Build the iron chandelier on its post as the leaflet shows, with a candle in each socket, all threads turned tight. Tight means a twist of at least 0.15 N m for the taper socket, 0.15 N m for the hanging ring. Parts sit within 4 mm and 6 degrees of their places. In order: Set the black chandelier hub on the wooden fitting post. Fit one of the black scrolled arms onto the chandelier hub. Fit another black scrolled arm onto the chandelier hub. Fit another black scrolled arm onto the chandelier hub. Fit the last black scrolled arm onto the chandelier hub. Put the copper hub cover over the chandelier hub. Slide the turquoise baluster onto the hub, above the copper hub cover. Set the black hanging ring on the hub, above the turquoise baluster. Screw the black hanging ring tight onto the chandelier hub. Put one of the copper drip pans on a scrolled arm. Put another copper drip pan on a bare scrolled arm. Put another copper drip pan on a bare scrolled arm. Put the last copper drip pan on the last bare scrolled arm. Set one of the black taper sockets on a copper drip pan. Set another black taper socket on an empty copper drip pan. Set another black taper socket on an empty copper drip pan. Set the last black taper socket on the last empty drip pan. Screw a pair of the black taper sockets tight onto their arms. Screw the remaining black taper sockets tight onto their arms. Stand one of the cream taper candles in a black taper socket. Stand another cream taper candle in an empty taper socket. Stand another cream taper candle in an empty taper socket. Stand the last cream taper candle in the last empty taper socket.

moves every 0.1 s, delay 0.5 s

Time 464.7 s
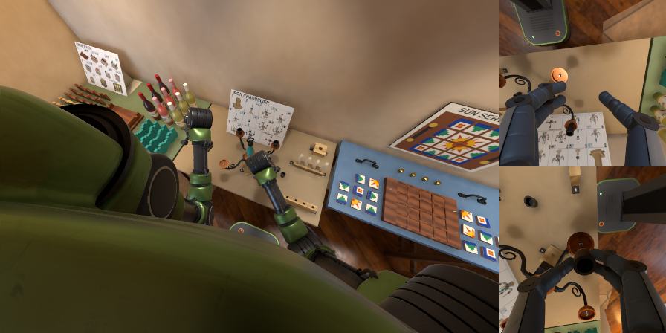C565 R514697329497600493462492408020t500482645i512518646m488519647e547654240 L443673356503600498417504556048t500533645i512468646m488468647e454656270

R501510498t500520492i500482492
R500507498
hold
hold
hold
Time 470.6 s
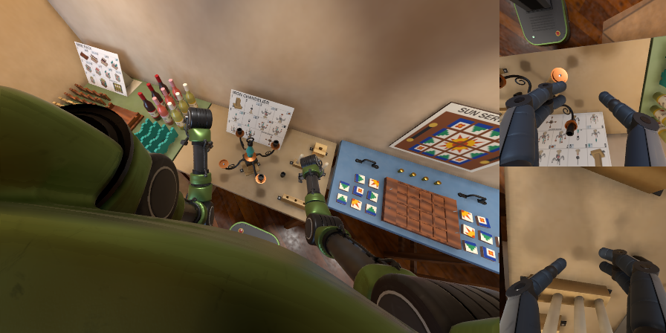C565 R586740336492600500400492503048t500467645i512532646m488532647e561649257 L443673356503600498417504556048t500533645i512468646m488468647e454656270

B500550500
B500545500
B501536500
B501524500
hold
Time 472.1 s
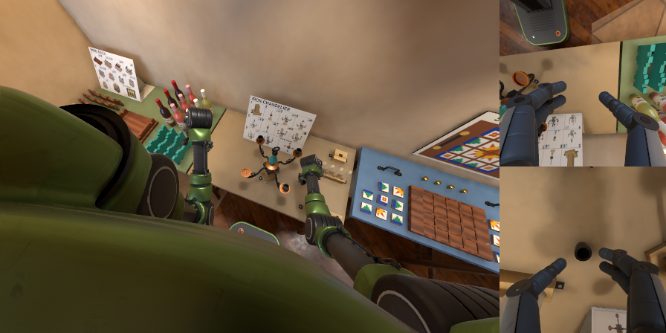C565 R586740336492600500400492503048t500467645i512532646m488532647e560649258 L443673356503600498417504556048t500533645i512468646m488468647e453656271

hold
hold
hold
hold
hold
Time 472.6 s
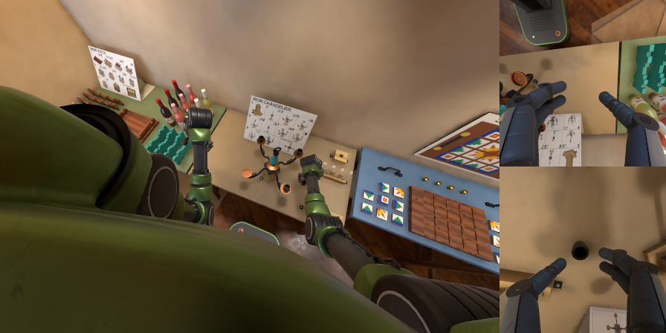C565 R586740336492600500400492503048t500467645i512532646m488532647e561649257 L443673356503600498417504556048t500533645i512468646m488468647e454656270

hold
R501507498
R502514497
R502519497500501500500
R501520498
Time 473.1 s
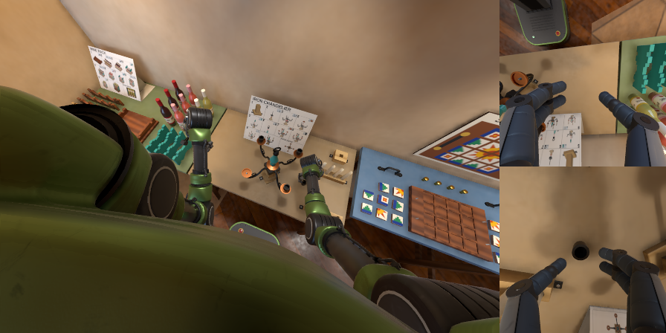C565 R586739336492600500400492503048t500467645i512532646m488532647e561649257 L443673356503600498417504556048t500533645i512468646m488468647e454656270

R500519499
R500517499
R500511499
hold
hold
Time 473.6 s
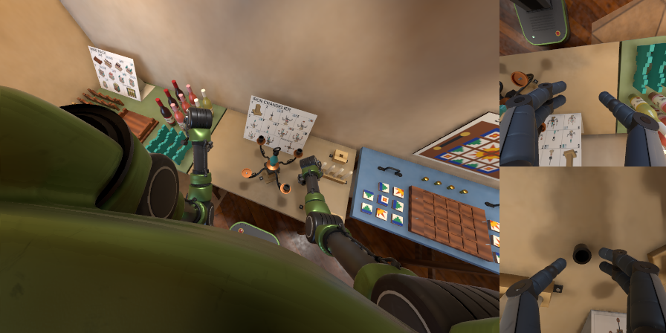C565 R586744336492600500400492504048t500467645i512532646m488532647e562648260 L443673356503600498417504556048t500533645i512468646m488468647e454656270

hold
hold
Rt500505500i500495500m500494500
hold
hold
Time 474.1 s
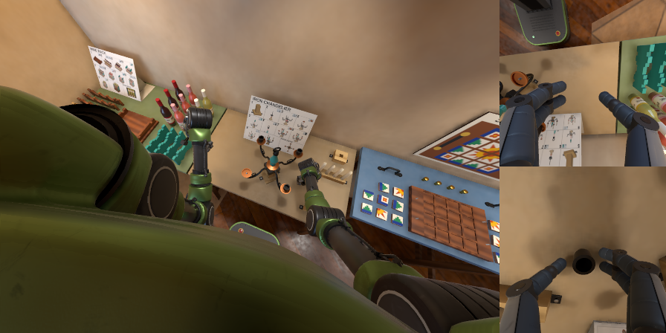C565 R586750335492600500400492504048t500467645i512532646m488532647e562646264 L443673356503600498417504556048t500533645i512468646m488468647e454656270

Rt500505500i500496500m500494500
Rt500505500i500496500m500494500
Rt500505500i500496500m500494500
Rt500505500i500496500m500494500
Rt500505500i500496500m500494500
Rt500505500i500496500m500494500
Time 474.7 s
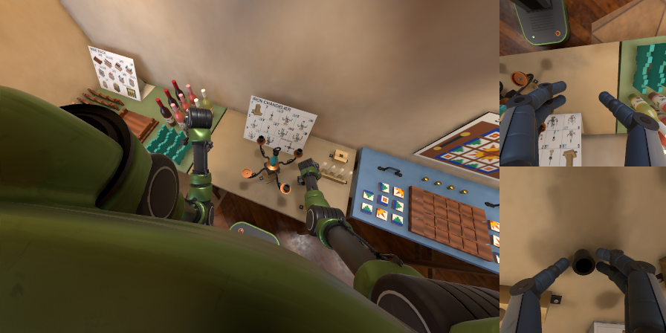C565 R586750335492600500400492504037t500472645i512527646m488526647e562646264 L443673356503600498417504556048t500533645i512468646m488468647e454656270

Rt500499500i500496500m500499499
Rt500499500i500496500
Rt500506498i500497499m500494498
Rt500516494i500492497m500488496
Rt500519493i500490496m500486496
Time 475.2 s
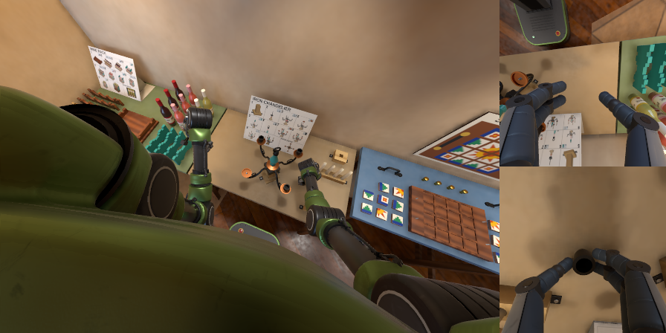C565 R586750336492600500400492504024t500478646i512521646m488519647e562646264 L443673356503600498417504556048t500533645i512468646m488468647e454656270

Ri500489496
Rm500486495
R500492499500499500500i500488496
R500480499500498500500
R497465497500495500500
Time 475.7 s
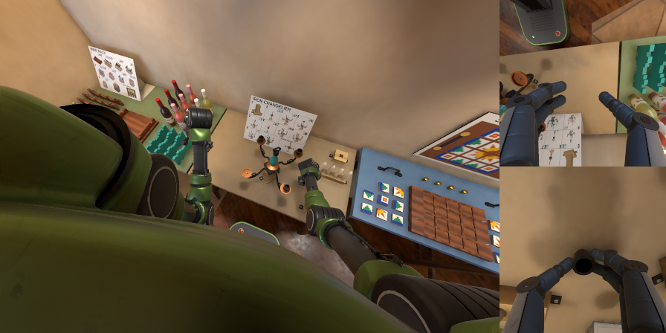C565 R586750335492600500400492504021t500480645i512520646m488518646e562646264 L443673356503600498417504556048t500533645i512468646m488468647e454656270

R492450494500491500500
R485439491500486500500t500517493i500486495m500484494
R478433489500482500500t500520492i500485494m500482493
R472433488500479500500t500522491i500483494m500481493
R467434488500478501500
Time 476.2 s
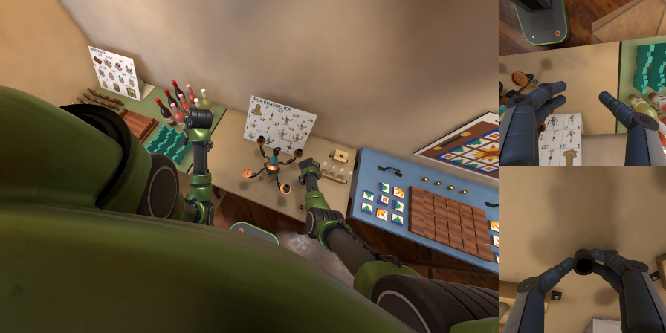C565 R586745335493600500400493502021t500481645i512520646m488518647e561648259 L443673356503600498417504556048t500533645i512468646m488468647e454656270

R462438489500476501500i500483494
R457441490500474501500
R452445491499473500500
R447449492499472500500
R442455494499472500500
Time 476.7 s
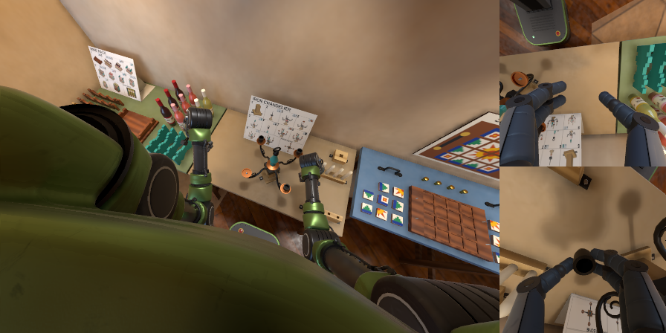C565 R578719332493600499403493478020t500481644i512519646m488517647e558654243 L443673356503600498417504556048t500533645i512468646m488468647e454656270

R437461496500471501500
R434468499500471501500
R431475501500472501500
R429483503500473500500
R427491505500474501500
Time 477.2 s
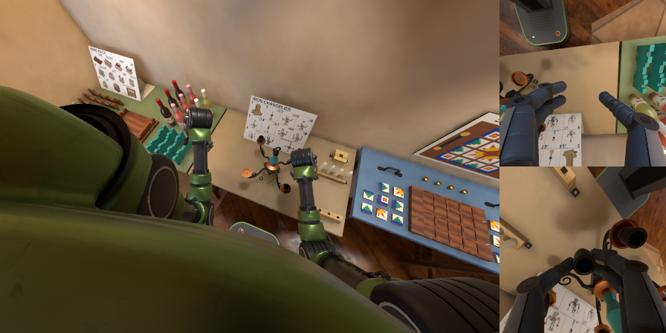C565 R558697329494600496418493444020t500481644i512519646m488517647e555655236 L443673356503600498417504556048t500533645i512468646m488468647e454656270

R427499507500475501500
R428506510500477501500
R430513512500479501500
R433519513500481501500
R440522513500484501500
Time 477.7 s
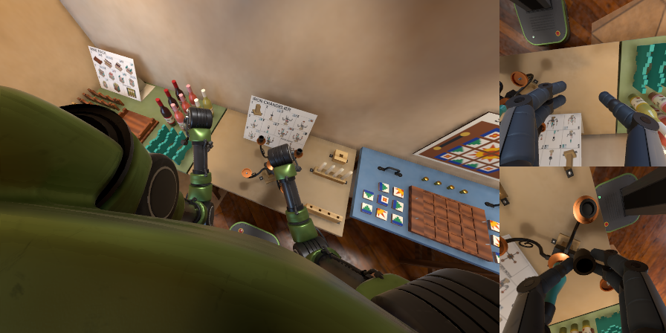C565 R530687330497600494445493416020t500481644i512519646m488517647e550654240 L443673356503600498417504556048t500533645i512468646m488468647e454656270

R451522512500488501500
R466517509
R482510504
R493504501501499501500
hold
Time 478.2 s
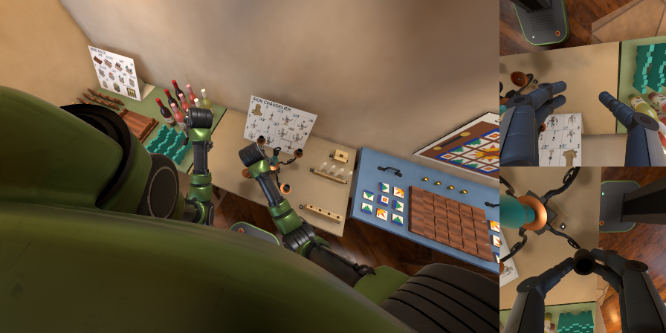C565 R502693335499600492472492404020t500481644i512519646m488517647e541651249 L443673356503600498417504556048t500533645i512468646m488468647e454656270

hold
hold
hold
Rt500521491i500482493
hold
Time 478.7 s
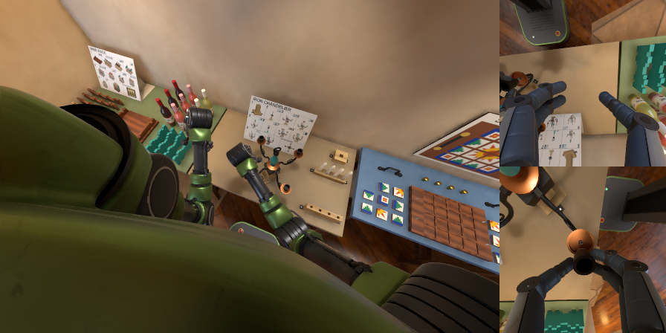C565 R493697337499600492478492403020t500481644i512519646m488517647e537649252 L444673356503600498417504556048t500533645i512468646m488468647e455656270

hold
hold
hold
hold
R501498498
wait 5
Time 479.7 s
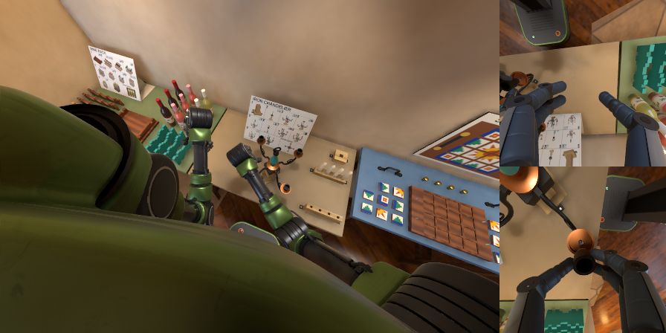C565 R493697337498600493478492403020t500481644i512519646m488517647e537649252 L444673356503600498417504556048t500533645i512468646m488468647e454656270

hold
R506508498499500500500
R511515497
R511518497498500500500
R507516498
R503512498
R501510498
R501506499
R501503499
hold
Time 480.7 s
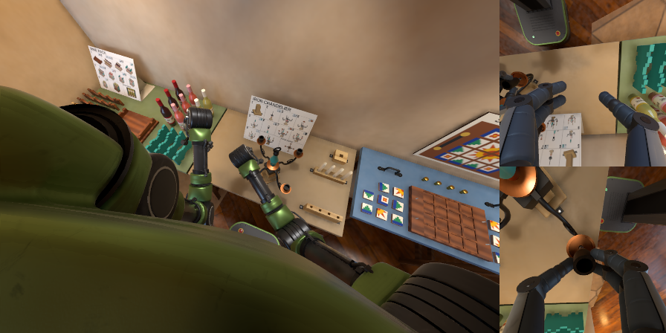C565 R496702337498600491479491403020t500481644i512519646m488517647e539650251 L444673356503600498417504556048t500533645i512468646m488468647e454656270

hold
hold
R501500499500513500500
R501500499500528500500
R502500498500545500500
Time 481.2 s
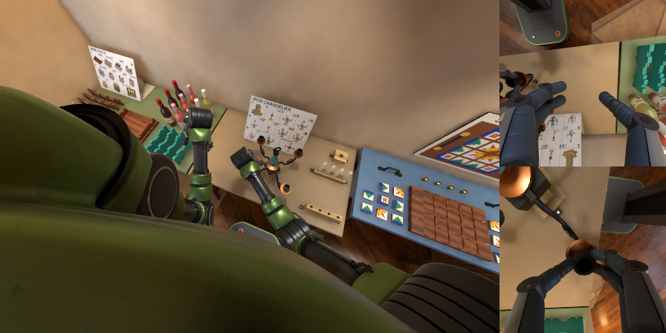C565 R496705337498600491479490403020t500481644i512519646m488517647e539650251 L444673356503600498417504556048t500533645i512468646m488468647e455656270

R502500498500556500500
R502500498501556499500
R501499498501549499500
R501499498501533499500t500520492i500481492
hold
